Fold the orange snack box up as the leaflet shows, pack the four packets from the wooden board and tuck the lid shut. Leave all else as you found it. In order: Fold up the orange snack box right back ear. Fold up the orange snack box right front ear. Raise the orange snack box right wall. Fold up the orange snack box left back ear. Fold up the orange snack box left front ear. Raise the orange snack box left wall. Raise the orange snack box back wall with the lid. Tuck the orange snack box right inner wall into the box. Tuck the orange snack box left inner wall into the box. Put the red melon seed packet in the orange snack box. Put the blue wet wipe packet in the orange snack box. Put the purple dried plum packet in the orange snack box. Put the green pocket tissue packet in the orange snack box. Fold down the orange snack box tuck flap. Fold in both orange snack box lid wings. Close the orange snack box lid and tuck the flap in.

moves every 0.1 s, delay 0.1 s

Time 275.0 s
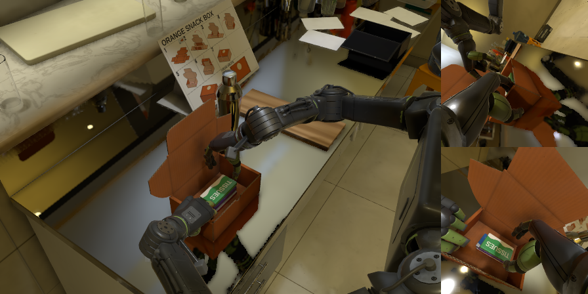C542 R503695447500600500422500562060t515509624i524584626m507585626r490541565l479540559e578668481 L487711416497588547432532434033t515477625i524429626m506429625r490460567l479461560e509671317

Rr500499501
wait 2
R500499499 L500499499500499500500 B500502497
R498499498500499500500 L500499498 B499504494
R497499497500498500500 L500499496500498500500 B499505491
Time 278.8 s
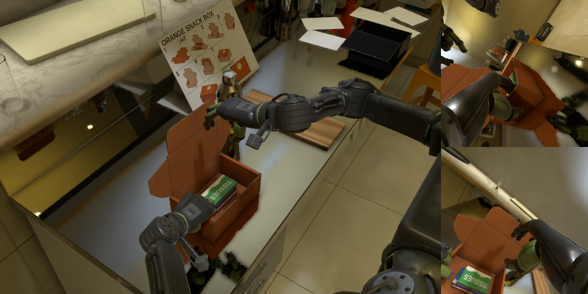C542 R500660445464589529431454555052t515513625i524580625m506581625r490540566l479539559e588654469 L487710418496588546433532433024t515472625i524434626m506433625r490460567l479461560e492669310

R483476508510500512500 Lt500495500i500506500m500505500
R480485513507500509500 Lt500495500i500506500m500505500
R479494517503500505500t500505500i500495500m500496500 Lt500495500i500507500m500505500
R481501517e499500499 Lt500495500i500507500m500505500
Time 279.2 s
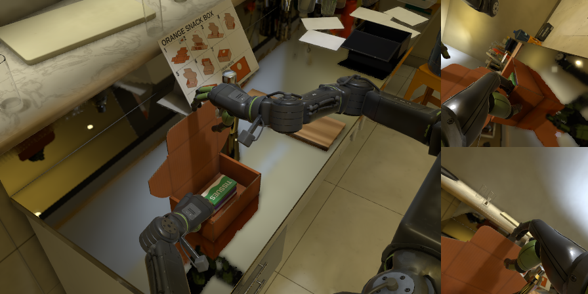C542 R492651449451578539439438548052t515513625i524580625m506580625r490540566l479539559e586651468 L487709418496588547433532433012t515467625i524441626m506439625r490460567l479461560e492669310

R485506514t500505500i500495500m500496500e499501499 Lt500495500i500501499m500505500
R491509508t500505500i500495500m500496500e500505499 L501499500t500499500m500506500
R496512504t500504500i500495500m500496500e500506499 Lt500493498i498507498m500503499r500500499
R498513502499500500500t500504500i500495500m500496500 Lt502483494i497514497m499507496r500500497l500499498
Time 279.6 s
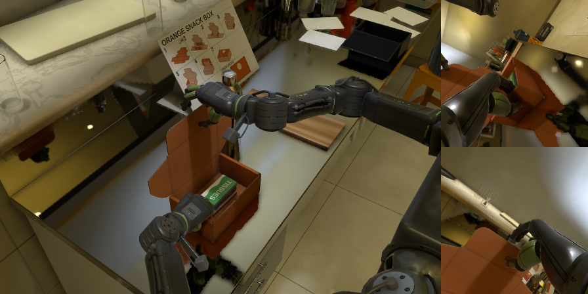C542 R485654454451578539439437548039t515520625i524573625m506575625r490540566l479539559e585652467 L487709418496588546433532433009t515465625i524442626m507442627r490460567l479461560e492669310

R499512503499500499500t500504500i500496500m500496501 Lt503473488i496518494m499512493l501500497
R500506502t500505500i500496500m500496501 Lt504470486i496518492m499513492r500500497l501499497
R501501500t500505500i500496500m500495500 Lm499512493r500500497l501499497
Rt500505500i500496500m500494500 Li497516493r500500497
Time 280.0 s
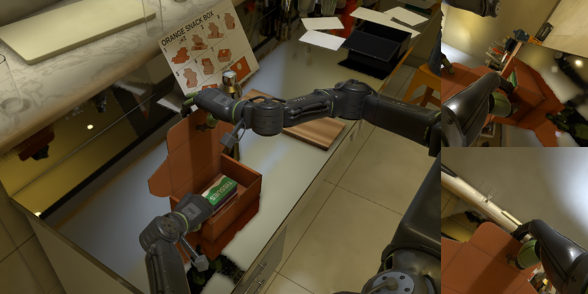C542 R484659455452579538438438549029t515525625i524568625m506570626r490540566l479539559e586654467 L487710418496589546433532433005t515464624i523445626m507444625r490460563l479461557e492669310

Rt500505500i500496500m500494500 Lt504471487r500500497l500500498
R502499500t500505500i500495500m500495500 Lr500500497l500500498
Rt500505500i500495500m500494500
Rt500505500i500495500m500494500 Lr500499497l500499498
